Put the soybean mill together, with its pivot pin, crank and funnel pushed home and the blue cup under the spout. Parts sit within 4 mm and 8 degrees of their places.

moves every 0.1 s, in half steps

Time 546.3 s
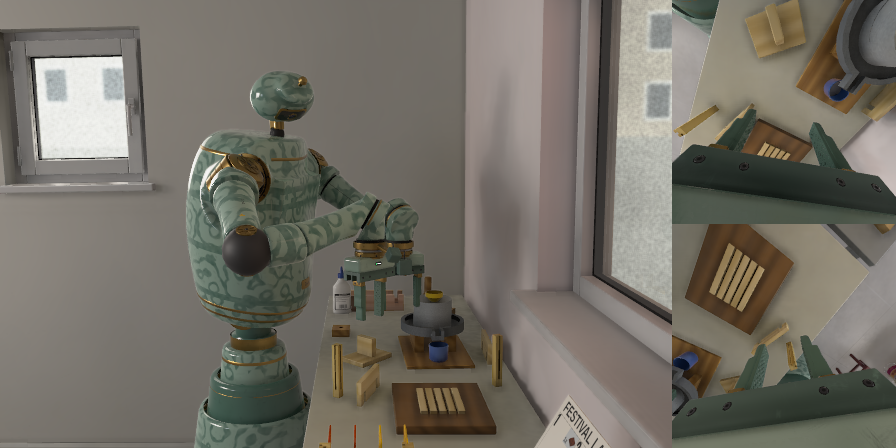C508 R520596592499600496430497429046e462553554 L541605644501600500597499526075e540569714

hold
hold
L500500500
hold
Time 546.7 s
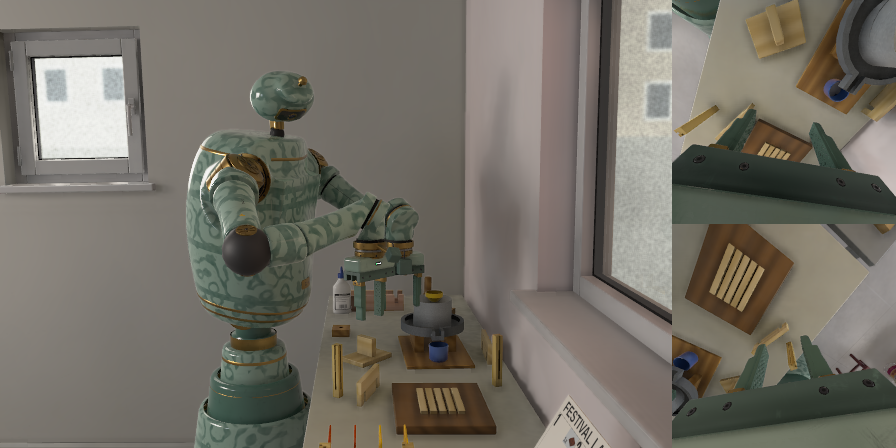C508 R520596592499600496430497429046e462553554 L541605644500600500597500526075e540569714

hold
hold
hold
hold
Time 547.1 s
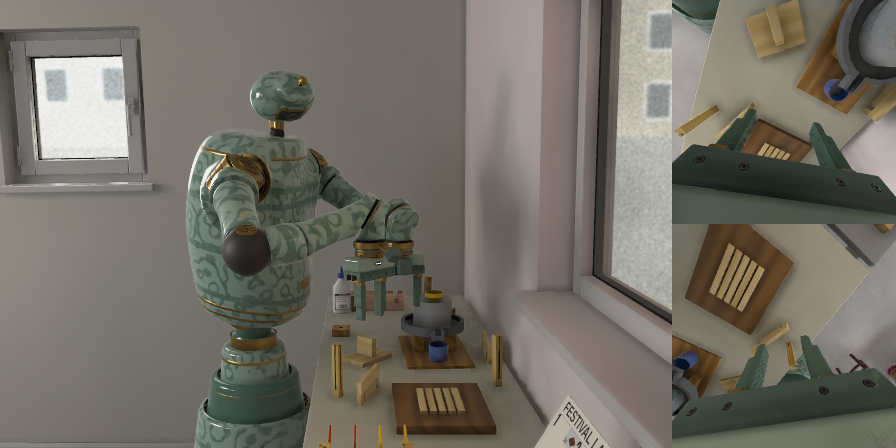C508 R520596592499600496430497429046e462553554 L541605644500600500597500526075e540569714

done
